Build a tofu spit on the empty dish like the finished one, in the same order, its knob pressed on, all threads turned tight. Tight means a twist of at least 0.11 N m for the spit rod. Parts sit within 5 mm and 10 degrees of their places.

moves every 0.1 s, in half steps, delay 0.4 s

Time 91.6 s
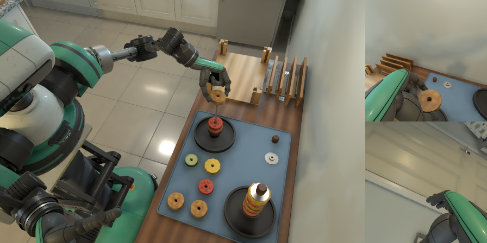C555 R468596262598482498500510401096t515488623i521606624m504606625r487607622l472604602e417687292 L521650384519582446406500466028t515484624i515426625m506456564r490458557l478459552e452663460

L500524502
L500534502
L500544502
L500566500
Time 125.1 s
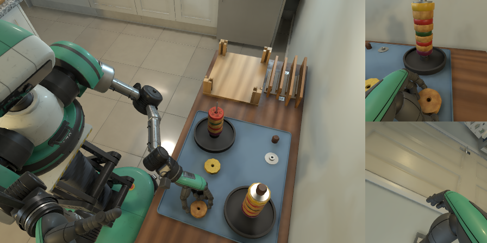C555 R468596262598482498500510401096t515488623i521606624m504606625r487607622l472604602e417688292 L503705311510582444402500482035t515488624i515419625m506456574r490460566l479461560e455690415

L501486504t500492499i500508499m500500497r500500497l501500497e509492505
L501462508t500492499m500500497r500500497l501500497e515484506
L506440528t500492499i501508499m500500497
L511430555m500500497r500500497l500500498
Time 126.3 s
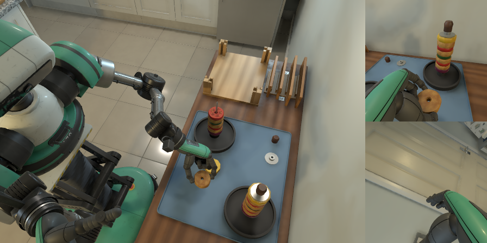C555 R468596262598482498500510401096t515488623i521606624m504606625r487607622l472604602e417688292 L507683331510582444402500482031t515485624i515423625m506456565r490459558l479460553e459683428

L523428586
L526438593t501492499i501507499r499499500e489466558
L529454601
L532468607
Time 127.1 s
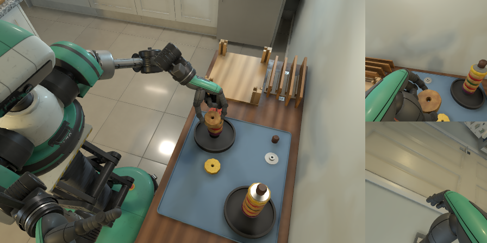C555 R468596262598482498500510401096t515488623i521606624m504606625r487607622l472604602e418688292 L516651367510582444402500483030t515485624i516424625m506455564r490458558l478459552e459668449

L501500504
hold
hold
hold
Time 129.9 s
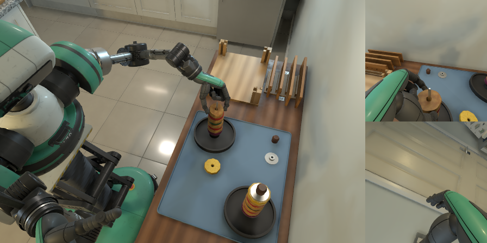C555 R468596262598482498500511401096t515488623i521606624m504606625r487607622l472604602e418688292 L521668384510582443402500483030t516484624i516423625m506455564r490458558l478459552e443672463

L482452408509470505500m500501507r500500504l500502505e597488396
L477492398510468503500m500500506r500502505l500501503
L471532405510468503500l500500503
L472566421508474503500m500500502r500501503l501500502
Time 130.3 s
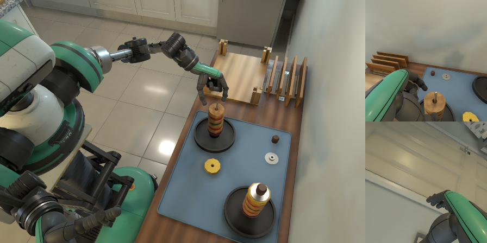C555 R468595263598482498500510401096t515488623i521606624m504606625r487607622l472604602e418688292 L518659387513583446403499476034t515487624i516420625m506456565r490458558l478459552e446668464

L477588434508478503500
L489600447506480503500r500500502l501500501
L502602451504482503500l500500501e495532464
L513604458504486501500e492530471
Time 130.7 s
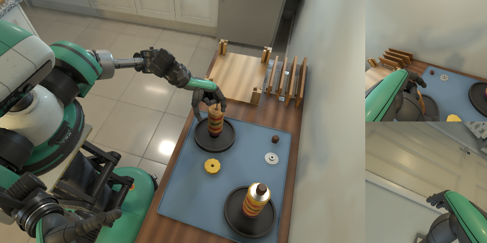C555 R468596262598482498500511401096t515488623i521606624m504606625r487607622l472604602e417688292 L514656367521587455411499455044t515494624i516412625m506456573r490460564l478460557e463667443

L519600463504488501500e492530471
L516582472502492502500
L512556480502494500500
L507528491
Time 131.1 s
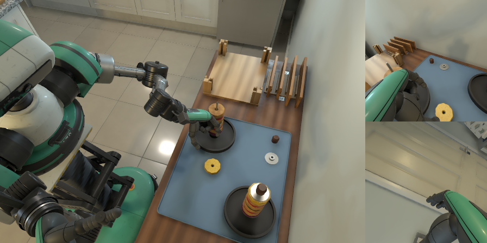C555 R468596262598482498500511401096t515488623i521606624m504606625r487607622l472604602e417687292 L512676355525590463419499442044t515494624i516412625m506456574r490460566l479460559e464674432

hold
L500500500
hold
L500504500
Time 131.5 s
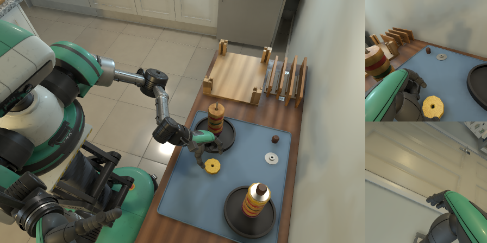C555 R468596262598482498500511401096t515488623i521606624m504606625r487607622l472604602e418687292 L515694349527591467423500436044t515494624i516412625m506456574r490460566l478461559e462679426

L500522500
L498540502
L498546502
L500542500
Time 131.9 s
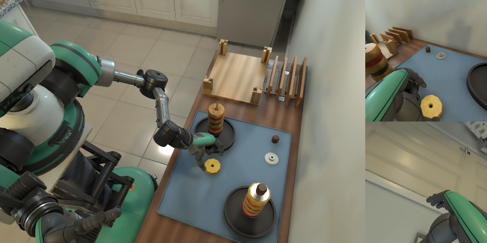C555 R468596262598482498500510401096t515488623i521606624m504606625r487607622l472604602e418688292 L516695348527591468423500436044t515494624i516412625m506456574r490460566l478461559e462680426

L500524500
hold
L500500500
hold
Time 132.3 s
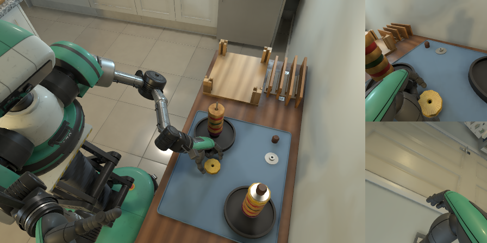C555 R468596262598482498500510401096t515488623i521606624m504606625r487607622l472604602e418688292 L516703349527591468423500436044t515494624i516412625m506456574r490460566l478461559e460682427

Lt500496500i500504500
Lt500494500i500506500
Lt500494500
Lt499495500i499505500
Lt499501500i499501500
Lt500497500i500504500r500500499
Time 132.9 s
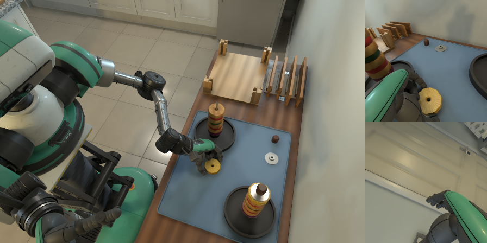C555 R468596262598482498500510401096t515488623i521606624m504606625r487607622l472604602e418688292 L516705349527591468423500436043t515493624i516413625m506456574r490460566l478461559e459683427

L498496500t501493500i501507500m500500497r500500497l501500498
L500476500e508488499
L502450502t501492500i501508500m500500497r500500497l501499497e516480498
L505424507500502500500t500492500m500500497r500500497e520472499
L508408513500504502500m500500497r500500497l500500498e520468501
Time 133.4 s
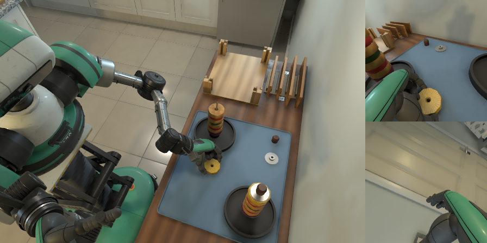C555 R468596262598482498500510401096t515488623i521606624m504606625r487607622l472604602e418688292 L516705349527591468423500436036t515489624i515419625m506456574r490460566l478461559e459683427

L514396518500506500500m500500497r500500497l500500498e522462501
L515394520500508500500e523458503
L517394524500510500500m500500497r500499498l500499498e523456505
L518392528500514500500e519454510
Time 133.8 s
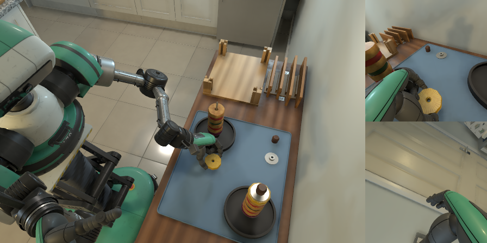C555 R468596262598482498500511401096t515488623i521606624m504606625r487607622l472604602e418688292 L516693350527591467423500437034t515487624i515420626m506456569r490460562l479460556e462680427

L521396536500518500500e516456516
L520400542500520500500m500499499r500499498e511456525
L513410553500524500500
L503424566500524500500e494460559
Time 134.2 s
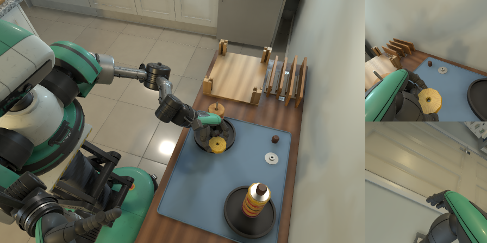C555 R468596262598482498500510401096t515488623i521606624m504606625r487607622l472604602e417687292 L520671354525591465419500442034t515487625i515420626m506456566r490459559l478459553e466671428

L491460584500520500500e473470590
L482492593500516500500e455488603
L488508580498510500500e453500585
L500510559500506500500
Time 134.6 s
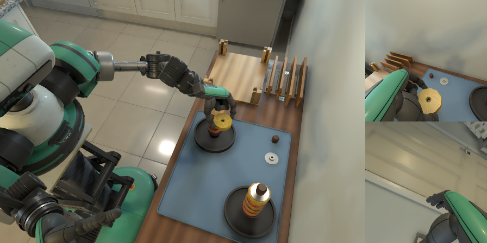C555 R468596262598482498500511401096t515488623i521606624m504606625r487607622l472604602e417687292 L522652364519591462410500456034t515487625i515420626m506455564r490458557l478459553e469662433

L504504530500504500500
hold
L500500500500500502500
hold
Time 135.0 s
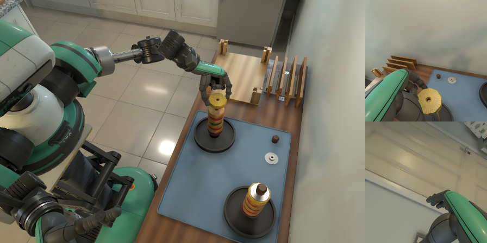C555 R468596263598482498500510401096t515488623i521606624m504606625r487607622l472604602e417688292 L520650381515590460406500465035t515487625i515420626m506455564r490458557l478459553e461659451

L500500500
L500502500
L500512500
L500526498
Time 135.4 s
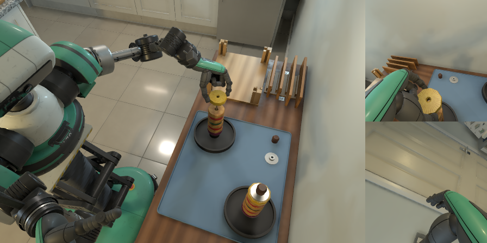C555 R468596262598482498500511401096t515488623i521606624m504606625r487607622l472604602e418688292 L520650383514591460406500466035t515487625i515420626m506455564r490458557l478459553e458658455

L498538500
L498544500
L498546500
L500544500
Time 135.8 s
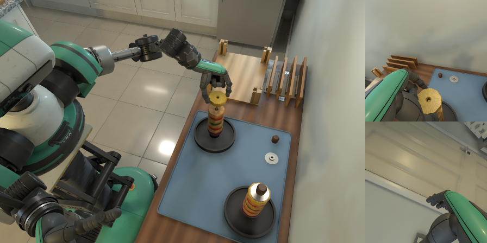C555 R468596262598482498500510401096t515488623i521606624m504606625r487607622l472604602e418688292 L521652383514591460406500466035t515487625i515420626m506455564r490458557l478459553e458659455

L500528500
hold
hold
hold
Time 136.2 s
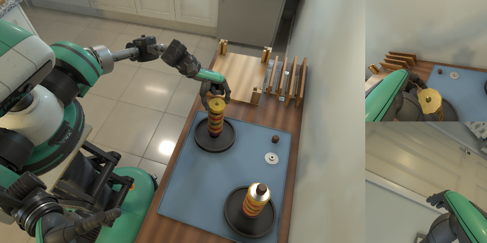C555 R468596262598482498500510401096t515488623i521606624m504606625r487607622l472604602e418688292 L520661383514591460406500466035t515487625i515420626m506455564r490458557l478459553e455662458

Lt501493499i500507499r500499500l500500499
Lt501496500i500502500m500500501
Lt500506501i499495501m500501503r500500501l501500500
Lt500515501i500482500m500500506r500501502l501500501
Lt500518500i500480499m500500506r500502506l501503503
Lt500517498i501486498m500500506r500501504l500501504
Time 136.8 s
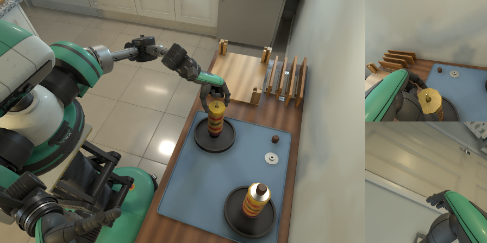C555 R468596262598482498500510401096t515488623i521606624m504606625r487607622l472604602e418688292 L520663383514591460406500466034t515487625i515420626m506455564r490458557l478459552e453662459

Lt499511498i500492498m500501504l500501503
Lr500500502l500500502
Ll500500502
L498496500t500498501i500504501r500500503l500500503
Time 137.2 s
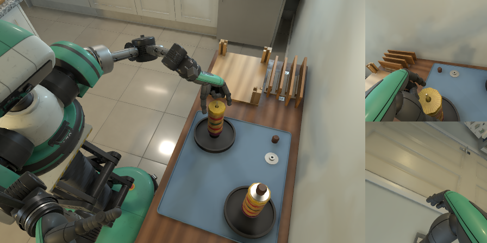C555 R468596262598482498500510401096t515488623i521606624m504606625r487607622l472604602e418688292 L520664383514591460406500466057t516501626i515403626m506456570r490459560l479460553e453662459

L497476504500496498500t500492501i500511501
L499454508498492498500t500489501i500512501
L516448500497482496500t500487501i500512495
L536462485497474496500i500512487
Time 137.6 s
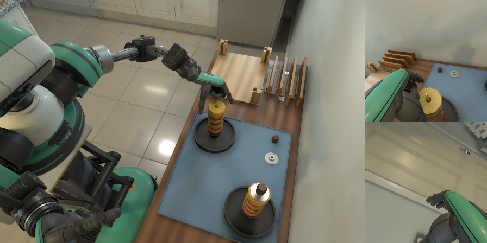C555 R468596262598482498500510401096t515488623i521606624m504606625r487607622l472604602e418688292 L520664383514591460406500466071t515512623i515395624m506457574r490459564l478461557e453662459

L560490464496470497500i501512483
L576516450496470497500t500499497i501510488
L582532445497470494500t500495493i501510495e538506422
L582538445497470492500t500490485i500503499e532504423
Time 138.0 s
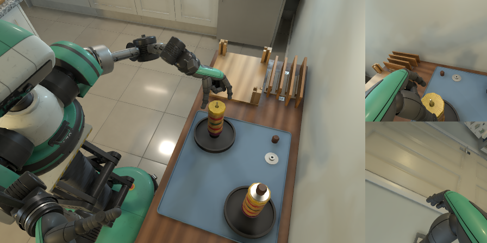C555 R468596262598482498500510401096t515488623i521606624m504606625r487607622l472604602e418687292 L521656384518590460408501460052t515501626i515411624m506457574r490459566l478461559e456661456

L576546448495470493500t501490484i501504500e526506422
L570558447495468495500t501491489e518510421
L564568449495468495500t501491495
L556576450495468493500t499500500i500503499
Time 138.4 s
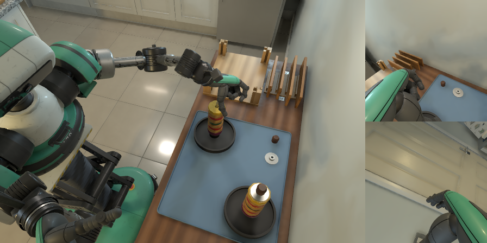C555 R468596262598483498500511401096t515488623i521606624m504606625r487607622l472604602e418688292 L536658375528588463419501441037t515494623i516426608m506457574r490459566l478461559e466662441

L549584455495470493500t500496499i501507497m500500498r500500498l501500498
L545588458495470493500t501498499i499500500m500500501r500501500l501500500
L542592464495470495500t501496499i499497501m500500501
L541590472495470495500r500500501
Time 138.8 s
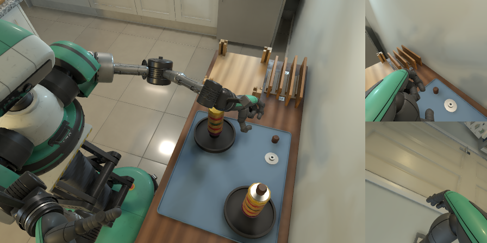C555 R468596262598482498500511401096t515488623i521606624m504606625r487607622l472604602e417687292 L552669364539586467434501425022t516481607i517430608m506457574r490459566l478461559e470663424

L535576491497474494500
L527558509497480496500
L516534514498488498500
hold
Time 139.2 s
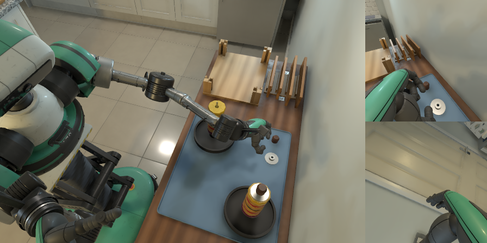C555 R468596262598482498500511401096t515488623i521606624m504606625r487607622l472604602e417687292 L562687356548584474452500412018t517477606i517432607m506457574r490460565l479461559e470666407

L500502502
hold
L502504498
L511520494
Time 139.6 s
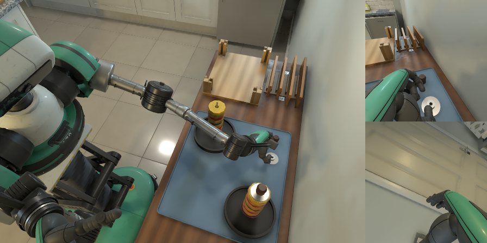C555 R468596262598482498500511401096t515488623i521606624m504606625r487607622l472604602e417687292 L568699356553582480466500406017t517476606i517430608m506457574r490460566l479461559e469666397

L519538491
L515546494
L508542497
L502526500
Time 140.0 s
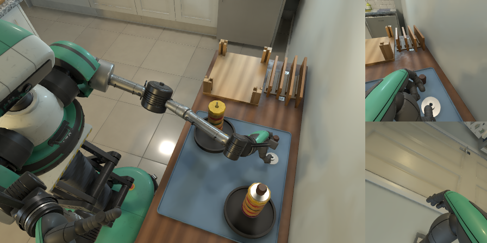C555 R468596262598482498500511401096t515488623i521606624m504606625r487607622l472604602e417687292 L568700356554582480466500406017t517476606i517430608m506457574r490460566l479461559e469666396

hold
hold
hold
hold
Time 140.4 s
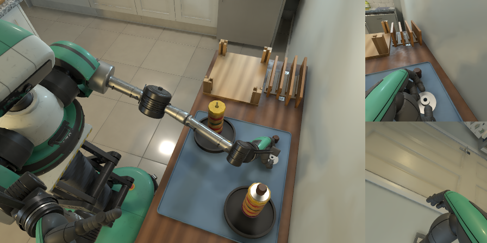C555 R468596262598482498500511401096t515488623i521606624m504606625r487607622l472604602e417688292 L571708355553582480466500406017t517476606i517430608m506457574r490460566l479461559e467664390

Lt501495500i501505500
hold
Li500505500
Li500505500
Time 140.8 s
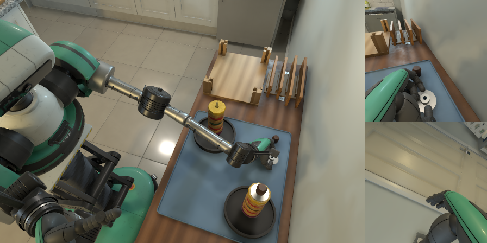C555 R468596262598482498500510401096t515488623i521606624m504606625r487607622l472604602e417687292 L571709355554582480466500406017t517476606i517430608m506457574r490460566l479461559e467664389

Lt500499500i501505500
Lt500498500i501505500
Lt500499500i500501500
Lt500499499i500502499m500500499
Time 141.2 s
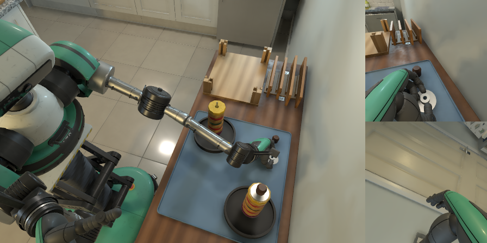C555 R468596262598482498500510401096t515488623i521606624m504606625r487607622l472604602e417688292 L571710355553582480466500406010t518471606i518435608m506457574r490460566l479461559e467664389

Lt500497499i500503498m500500497r500500497l500500497
hold
L498486500500502500500t500496499i501505498m500500497r500500497
L496464499m500500497r500500497l501500498
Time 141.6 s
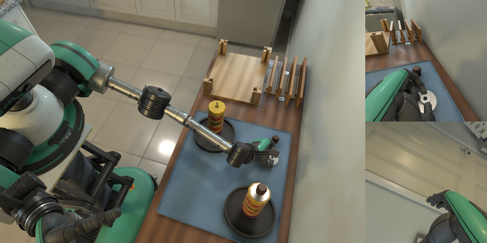C555 R468596262598482498500510401096t515488623i521606624m504606625r487607622l472604602e417688292 L571709355554582480466500406008t518471607i518439608m506457574r490460566l479461559e467664389

L485442496500510500500m500500497l501499498e513508551
L466424488500522500500m500500497r500500497l500499498e514516577
L450418486500530500500
L442412485500536500500m500500497r500499498l500499498
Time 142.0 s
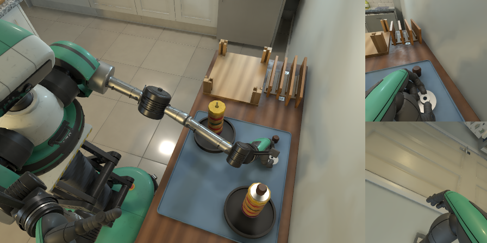C555 R468596262598482498500511401096t515488623i521606624m504606625r487607622l472604602e417688292 L571709355553582480465500406007t518470607i518439608m507457571r490460563l479461557e467664390

L436412492500538502500
L436410502500540502500
L438412518500538500500t500497498m500499499r499499499e498492581
L438416532500538500500e495488585
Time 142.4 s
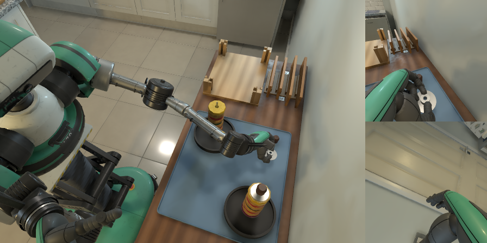C555 R469596262598482498500510401096t515488623i521606624m504606625r487607622l472604602e417687292 L565694352551582473454500411006t518469607i518439608m507457567r490460560l479460554e469667403

L439418544500536502500e491486584
L440420552500536502500e486484580
L443426560498534502500e481482583
L445438572498530502500
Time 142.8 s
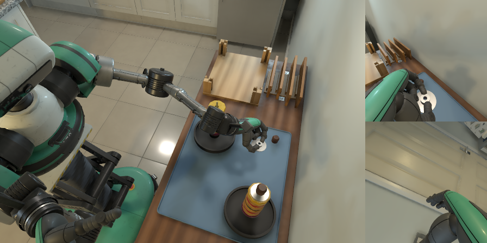C555 R468596262598482498500511401096t515488623i521606624m504606625r487607622l472604602e417688292 L552676352542582461432500427006t518469607i518439608m507456565r490459558l479459553e469668419

L442456580500528502500
L436472585500524500500
L435488571500520502500
L444500548500516502500
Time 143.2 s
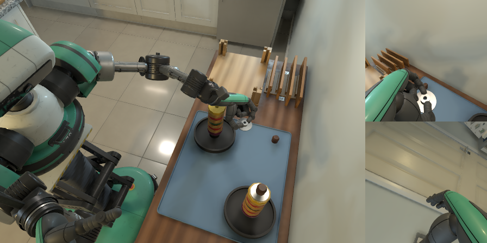C555 R468596262598482498500510401096t515488623i521606624m504606625r487607622l472604602e417687292 L539659362531582451416500446006t518469606i518439608m507456565r490458558l479459553e466665436

L461504525500510502500
hold
L496500503500502500500
hold
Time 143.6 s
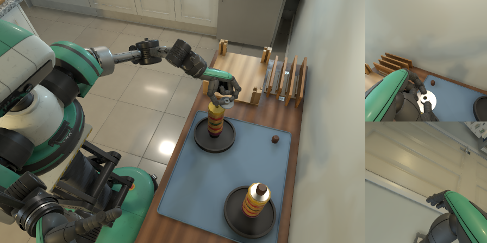C555 R468596262598482498500510401096t515488623i521606624m504606625r487607622l472604602e417688292 L526653378523582447408500461006t518469606i518439608m507456565r490458558l479459553e456662456

hold
hold
L500508498
L500520498
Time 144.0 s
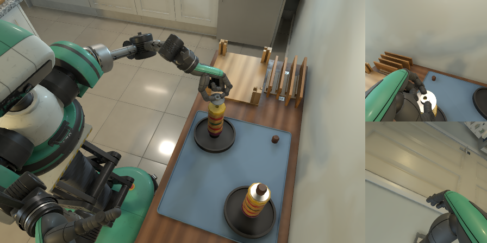C555 R468596262598482498500510401096t515488623i521606624m504606625r487607622l472604602e417688292 L521654381520582446406500466006t518469606i518439608m507456565r490458558l479459553e451661462

L500528500
L500530500
L500530500
L498530500
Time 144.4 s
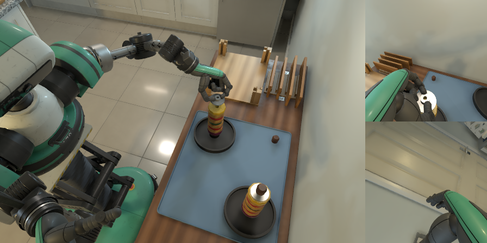C555 R468596262598482498500510401096t515488623i521606624m504606625r487607622l472604602e417687292 L521655381520582446406500466006t518469606i518439608m507456565r490458558l479459553e451661462

L500518500e491496509
hold
hold
L498500500
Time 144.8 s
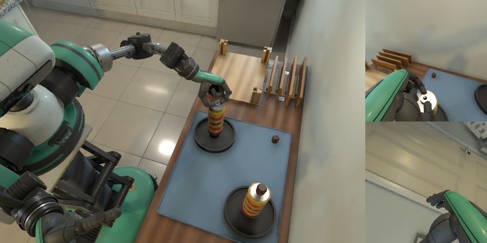C555 R468596262598482498500510401096t515488623i521606624m504606625r487607622l472604602e417688292 L521662381520582446406500466006t518469606i518439608m507456565r490458558l479459553e449662464

Lt500498499i501504499
L498494500t500499500i500501500
L500486500t500501500i500499500
L508470499500504502500t500502500
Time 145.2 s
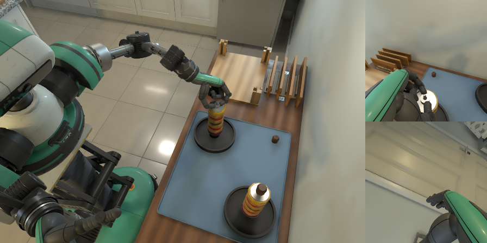C555 R468596262598482498500510401096t515488623i521606624m504606625r487607622l472604602e417688292 L521663381520582446406500466006t518469606i518439608m507456565r490458558l479459553e448662465

L519460493500508502500t500502499i500499499
L545476472504516501500t500503500i500496500m500500501r500500501l500500501
L572504452506522499500t499508502i499491500m500501505r500500502l500502503
L589530454506522499500t499506501m500501507l501502503
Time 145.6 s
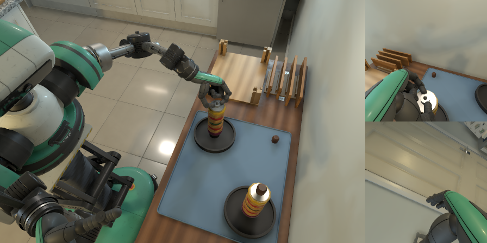C555 R468596262598482498500510401096t515488623i521606624m504606625r487607622l472604602e417688292 L521661381520582446406500466008t518470607i518437609m507456565r490458558l479459553e448662465

L593544470504520499500t499503499i499496499m500500506r500503504l500501502
L593552484504518499500m500500504l500500502
L592556494504516499500m500500503r500501503
L591562498504514499500r500500502l501500502
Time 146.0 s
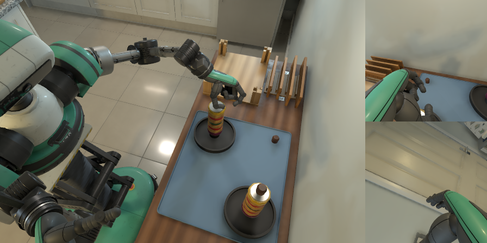C555 R468596262598482498500511401096t515488623i521606624m504606625r487607622l472604602e417687292 L532659375512584447402500478017t518476608i518431608m507457568r490459559l478460555e456663455

L589566498502512498500
L583572499502510498500r500499502l500500502
L577576504502508498500l500500502
L571582505502504498500
